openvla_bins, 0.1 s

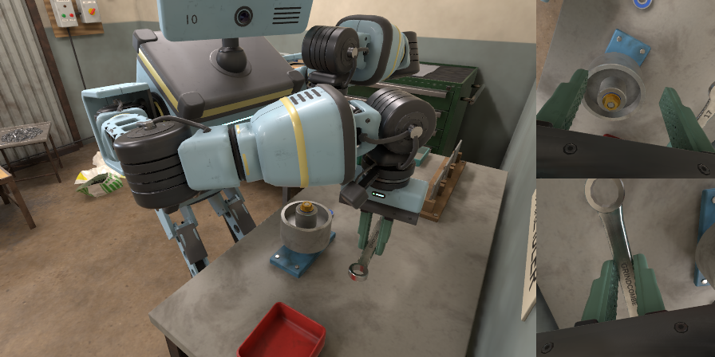R 167 104 510, 1 86 50, -85 -25 46, 17. L 103 -29 617, 1 86 51, 92 19 -34, 70. Base. Camera 1323, -1 -86 -50

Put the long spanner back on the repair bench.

128 142 136 128 128 128 0 128 128 128 128 128 128 162 128 128 128
